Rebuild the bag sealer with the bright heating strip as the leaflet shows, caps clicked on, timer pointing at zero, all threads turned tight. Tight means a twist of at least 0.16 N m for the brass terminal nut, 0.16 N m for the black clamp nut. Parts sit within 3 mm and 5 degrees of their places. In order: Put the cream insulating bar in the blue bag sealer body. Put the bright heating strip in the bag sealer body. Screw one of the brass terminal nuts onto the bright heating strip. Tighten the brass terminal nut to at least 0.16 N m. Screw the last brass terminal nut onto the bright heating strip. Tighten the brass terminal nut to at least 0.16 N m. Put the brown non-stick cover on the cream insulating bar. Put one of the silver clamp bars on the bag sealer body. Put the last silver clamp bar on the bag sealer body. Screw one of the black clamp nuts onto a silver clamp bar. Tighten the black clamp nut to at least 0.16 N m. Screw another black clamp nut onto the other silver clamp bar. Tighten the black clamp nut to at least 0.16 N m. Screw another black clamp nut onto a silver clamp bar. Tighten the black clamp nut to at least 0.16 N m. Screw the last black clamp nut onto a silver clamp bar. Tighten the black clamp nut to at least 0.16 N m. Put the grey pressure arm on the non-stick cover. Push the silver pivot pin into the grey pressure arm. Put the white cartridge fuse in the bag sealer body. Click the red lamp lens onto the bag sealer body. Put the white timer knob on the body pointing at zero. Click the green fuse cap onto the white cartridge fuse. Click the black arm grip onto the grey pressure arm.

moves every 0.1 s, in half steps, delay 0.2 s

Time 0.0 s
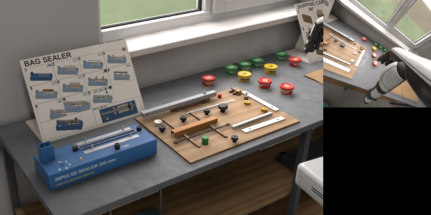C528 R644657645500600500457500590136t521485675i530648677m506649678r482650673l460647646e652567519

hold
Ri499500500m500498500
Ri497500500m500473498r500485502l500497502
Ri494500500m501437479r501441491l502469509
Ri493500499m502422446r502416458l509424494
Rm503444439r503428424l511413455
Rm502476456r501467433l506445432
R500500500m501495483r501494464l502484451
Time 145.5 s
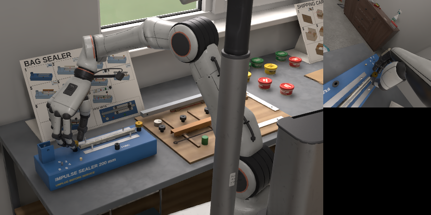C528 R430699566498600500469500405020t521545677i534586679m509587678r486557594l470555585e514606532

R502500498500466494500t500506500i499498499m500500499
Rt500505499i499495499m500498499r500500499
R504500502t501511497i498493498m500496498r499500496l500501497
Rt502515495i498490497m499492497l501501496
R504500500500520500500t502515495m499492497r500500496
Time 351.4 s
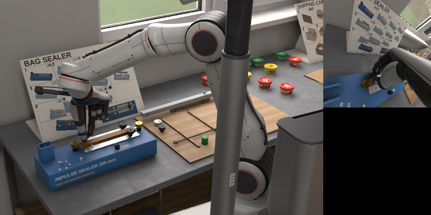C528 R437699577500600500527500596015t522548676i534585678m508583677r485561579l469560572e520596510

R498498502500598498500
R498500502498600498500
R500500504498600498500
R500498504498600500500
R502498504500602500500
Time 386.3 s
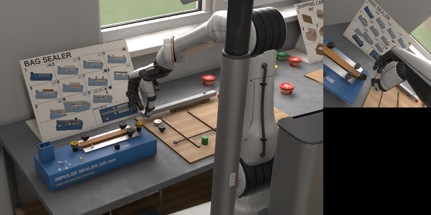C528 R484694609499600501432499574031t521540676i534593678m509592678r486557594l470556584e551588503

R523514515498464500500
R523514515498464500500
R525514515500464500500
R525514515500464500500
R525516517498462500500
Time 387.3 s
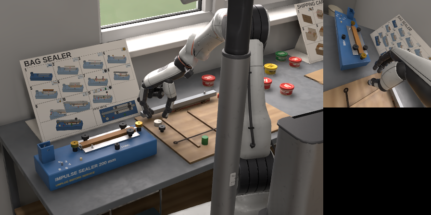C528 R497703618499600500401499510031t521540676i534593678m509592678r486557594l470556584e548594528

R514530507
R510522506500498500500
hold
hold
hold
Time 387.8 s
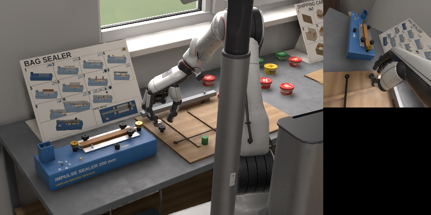C528 R500708620500600500400500499031t521540676i534593678m509592678r486557594l470556584e548597535

hold
hold
hold
R500498498
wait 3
R500514498
R500530498
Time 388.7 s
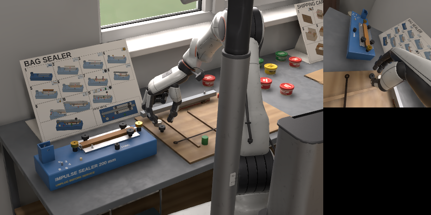C528 R500708619500600500400500500031t521540676i534593678m509592678r486557594l470556584e548597535

R502536498
R502528498
R502516498
hold
hold
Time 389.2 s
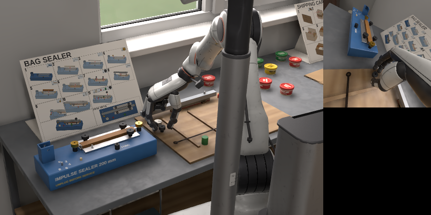C528 R500716619500600499400500500031t521540676i534593678m509592678r486557594l470556584e548599538

Rt501503500i500497500m500497500
Rt501505500i500495500m500495500
Ri500495500m500495500
Rt500504500i500494500m500495500
Rt500504500i500494500m500495500
Ri500494500m500495500
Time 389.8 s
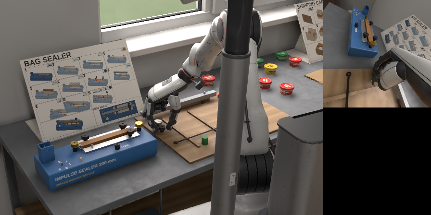C528 R500716619500600500400500500022t522545676i534588678m509587678r486557594l470556584e548598538

Rt500499500i500494500m500494500
Rt500503499i499498499m500498499r500500499
Rt501510497i499497498m500497497r500500496l501500497
Rt502517495i498496498m500496497
R500496498i499494498m500495497r500500496l501501496
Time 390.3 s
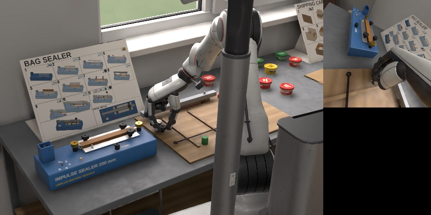C528 R500716619500600500400500500016t521546676i534583678m509583678r486557593l470556584e548598538

R500480498t501514496m500494498r500500496l501501496
R502462500i498492497r500500496
R502456500m500493497r500500496l500501497
R502462500r499501496l500501497
R500478498
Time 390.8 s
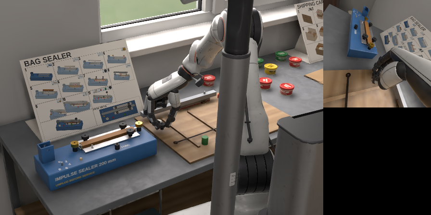C528 R500710619500600500400500500014t522548676i534583678m509583678r486557586l470557578e548597535

Ri499493498r500501496l500501497
hold
Rr500501497l500501497
R500494496500498500500
R489482487500490500500r499502498
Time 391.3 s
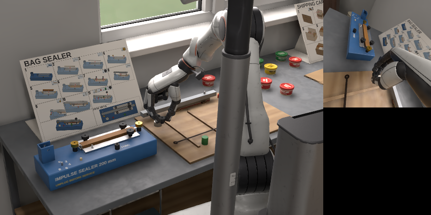C528 R500707619500600500400500500014t522548676i534583678m509583678r486558582l469559574e548596534

R475468475500482500500
R464456468500472500500
R460450462500466500500
R460450460498468500500
R460458462498474500500
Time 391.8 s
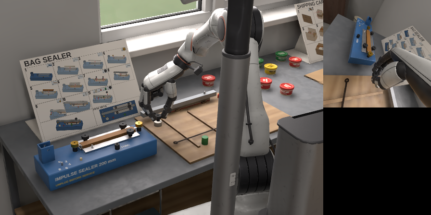C528 R494700614500600500401500483014t522548676i534583678m509583678r486560580l469559572e546595531

R456470458498470500500
R454484454498466500500
R452494450498464500500
R450498450498464500500
R452498452498464500500
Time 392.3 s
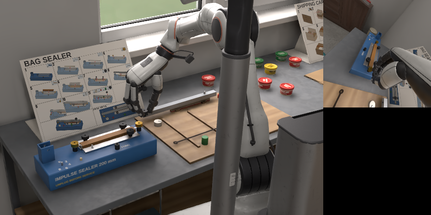C528 R482692603500600500411500455014t522548676i534583678m509583678r486560580l469559572e542595530

R452500452498464500500
R452500452498466500500
R452500452498466500500
R454498454498464502500
R456500454498464502500
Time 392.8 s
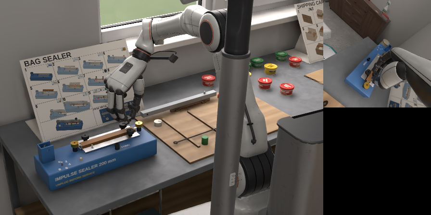C528 R468692590501600500431501428014t522548676i534583678m509583678r486560580l469559572e534597531

R454498454498464500500
R454498454498466500500
R454500454498466500500
R456500454500464500500
R458500458500464500500
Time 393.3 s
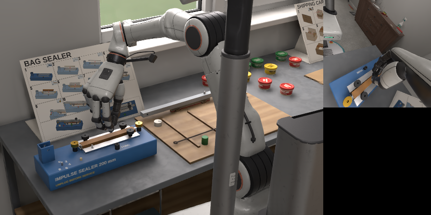C528 R454692576500600500462500408014t522548676i534583678m509583678r486560580l469559572e525601532

R462504460498466500500
R473514471498478500500
R483522481498490500500
R494516490
hold
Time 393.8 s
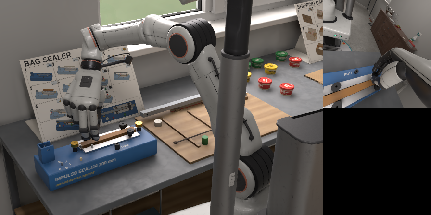C528 R444694568501600500485500401014t522548676i534583678m509583678r486560580l469559572e516605533

hold
hold
hold
R504498500
R504498502
hold
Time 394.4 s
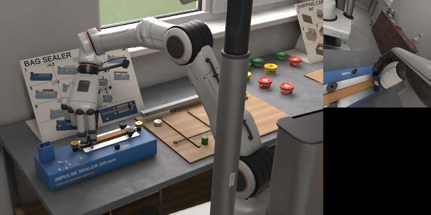C528 R444696567500600499486499401014t522548676i534583678m509583678r486560580l469559572e516606533

hold
hold
R504500498502500500500
R504502496
R502502496
hold
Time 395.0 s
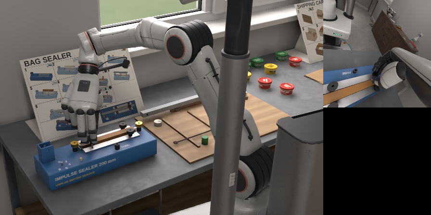C528 R444697567501600500486500401014t522548676i534583678m509583678r486560580l469559572e516605533

R502500500
R502502500
R504506500
R504506498
hold
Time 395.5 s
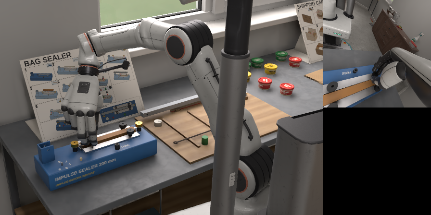C528 R444698567501600500486500401014t522548676i534583678m509583678r486560580l469559572e515606533

hold
hold
R502498500
R502500502t501509497i499494498m499495498r500501499
Rt500503499i500498499m500498499r500501500
Rt500499500i500501500m500501500r500499500
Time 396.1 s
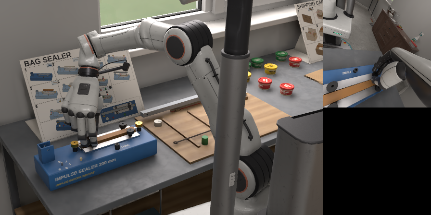C528 R444699568501600500486500401014t522548676i534583678m509583678r486560579l469559572e515606533

Rt500499500i500502500r500499500
Rt500498500i500502500m500502500
Rt500498500i500502500m500502500
Rt500497500i500503500m500503500
Rt500498500
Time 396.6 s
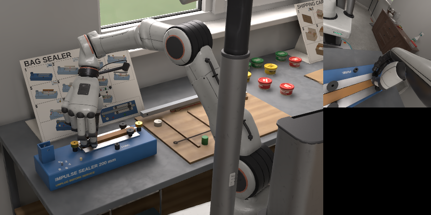C528 R444699568501600500486500401019t521545676i534586678m509586678r486559580l469559572e515606533

Rt500502501i499497500m500499500r500498514l501496512
Rt500504501i499495500m500499500
Rm501500500
Rt500506500i500500499m500501500
Rt500506500
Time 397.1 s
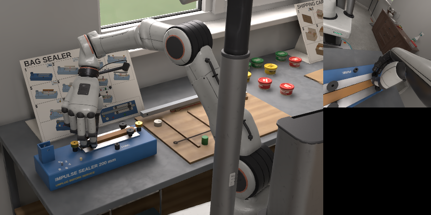C528 R444699568501600500486500401018t521547677i534585678m509587678r486557593l470555584e515606533

Rt500506498i499496499m499497499
Rt501509497i499492499m500494498r500500496l501501497
R502498498t501509496i499491498l501501496
R502498498500508500500t501510497r500500496
R502498500500542500500r500500496l501501496
R504498500500578502500t501511497r500500496
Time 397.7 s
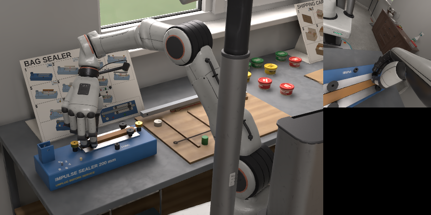C528 R444699568501600500485500401015t521549677i534584678m509585677r486557590l470556581e516606533

R506496498502598502500t501512497r500501496l501501497
R504496498502604502500t502513496i498493498m499496498r500501496l500501497
R504498498502600504500t502514496i498492498m499494498r500501496l500501497
R504496498502598504500t503515495r499501496l500501497
R504496498504590504500r499501497l500501497
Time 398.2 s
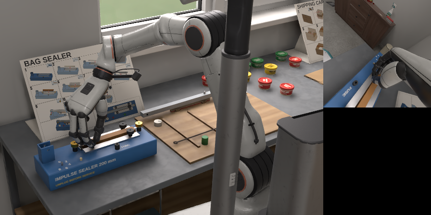C528 R444699567502600499420501439014t521549676i534583678m509585677r486558584l470558576e532594520

R504498498504578504500i498492497r499501497
R502498498504568502500
R502498498504558502500i498491497m500495498r500502499l500501499
R502498498504550502500
R502498498504542500500
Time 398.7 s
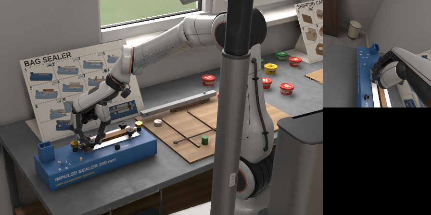C528 R444699567501600498401501516013t521549676i534583678m508584677r486559580l469559573e545589505

R502498500502538500500
R502498500502536500500
R502498498502534500500
R502498498502532500500
R502498500502530500500
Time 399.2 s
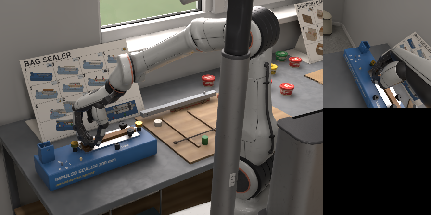C528 R444699567501600499412501548013t521549676i534584678m508584677r486561580l469560572e549588500

R502498500502530498500
R502498500500532498500
R502498500500538500500
R502498500500542500500
R502498500502548498500
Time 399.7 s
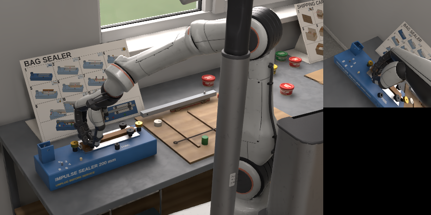C528 R444699567501600499430501572013t521550676i534584678m508584677r486561580l469560572e549588499

R502498500502556498500
R502498500502566498500
R500498500500580498500
R500498500500590498500
R500498500500596498500
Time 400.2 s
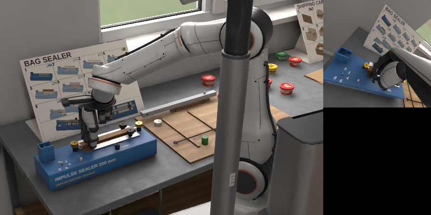C528 R444699567500600499486501599013t522549676i534584678m508584677r486561580l469560572e541589501

R500498502500596498500
R500500502498600498500
R500500502498602498500
R500500502498602496500
R502500502496604498500
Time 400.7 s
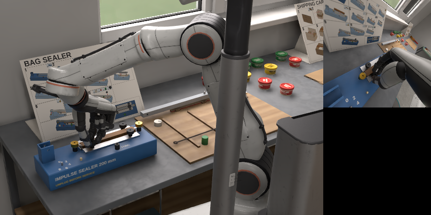C528 R444699567499600501571500570013t521549676i534583678m508584677r486561580l469560572e516597509

R502500502496606500500
R502498502496604500500
R502500502496606500500
R504500502496604500500
R504498502496602502500
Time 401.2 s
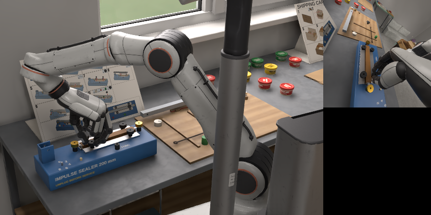C528 R443699567500600501599500489013t521549676i534583678m508584677r486561580l469560572e500612523

R504498502498598502500
R504498502498596504500
R504498502498590504500t502513497i498492498m500497499
R504498500496560504500t501505499i499497499m500499500
R502498500496524506500t500499500i500501500m500501500
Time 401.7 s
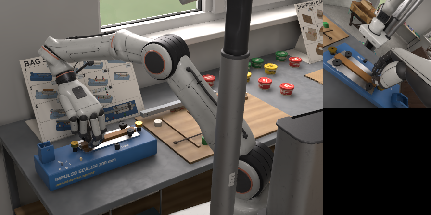C528 R444699568502600501543500410013t521549676i534583678m508584677r486561580l469560572e504614534

R502498500498504506500
Rt501499500i500502500m500502500
Rt501498500i500502500m500502500
Rt501497500i500504500m500504500
Rt500497500
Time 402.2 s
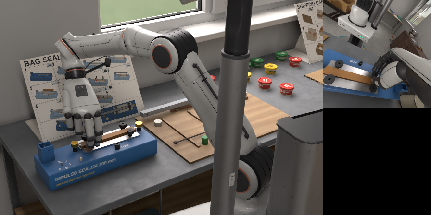C528 R444699568500600500533500405018t521547677i534585678m508586677r486561580l469560572e506612534

Rm500501500
Ri500502500m500501500r500499502l501497504
Rr500497509l500498504
Rr500498506l501497508
Rr500499504l500499504
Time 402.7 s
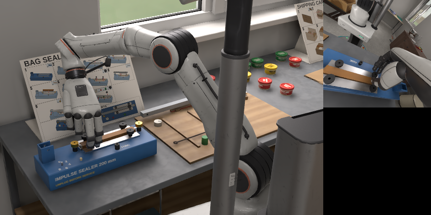C528 R444699568500600500533500406024t521544677i534590678m508589677r486559583l469558575e506612534

Rr500500503
Rl500500502
R502498500500498500500r500500503
R502498500500468500500r500500503l501500502
R502496498500432500500r500500503l501500502
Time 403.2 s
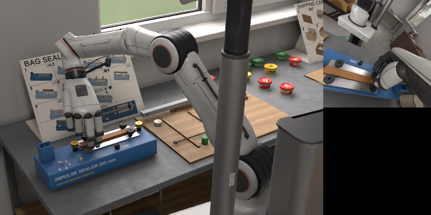C528 R444699568500600500533500406025t521544677i534590678m508590677r486558589l469556580e506612535

R500496496502412500500r500500503l501500502
R500498496502402500500r500499502l500500502
R500500496502398498500l500499502
R500498496502398496500
R502498496502396496500
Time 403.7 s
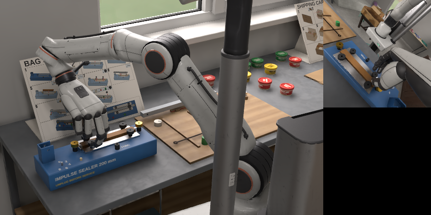C528 R443699568498600499586502450025t521544677i534590678m508590677r486557593l469556583e500613527

R502496496502394498500l501500500
R504496496502396500500
R504496496502394500500
R504496498502396500500
R502496498502396500500
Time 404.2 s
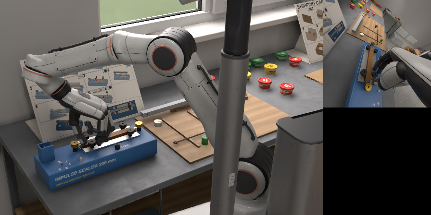C528 R444699567499600498590501544025t521544677i534590678m508590677r486557593l470555584e510601512

R502496496502396502500
R504496496502398502500
R506496496502402502500
R504496498500404504500
R504496498500412504500
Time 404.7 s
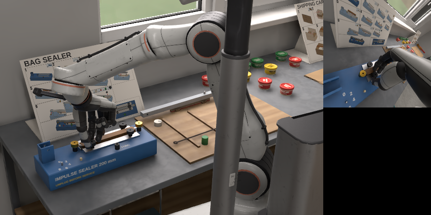C528 R444699567502600499506501600025t521544677i534590678m508590677r486557593l470555584e534590503

R506496500500424504500
R504498500500434504500
R504498500500446504500
R504496500500456504500
R502496502500460504500
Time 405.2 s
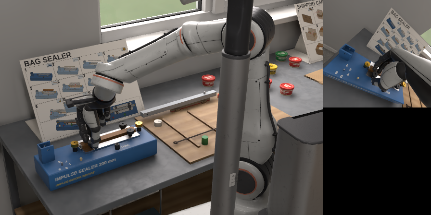C528 R444699567502600499440502580025t521544677i534590678m508590677r486557593l470555584e548588499

R502496502500464502500
R504498502498468502500
R502498502498470502500
R502498502498470502500
R502498500500468502500
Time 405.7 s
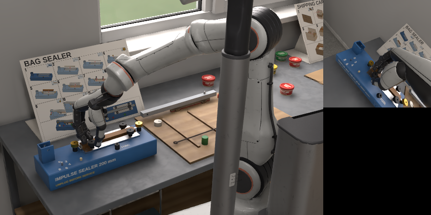C528 R444699567502600500417502556025t521544677i534590678m508590677r486557593l470555584e549588500

R502498500500466502500
R502498502498464502500
R502498502498460502500
R502498502498454502500
R502498502498448500500
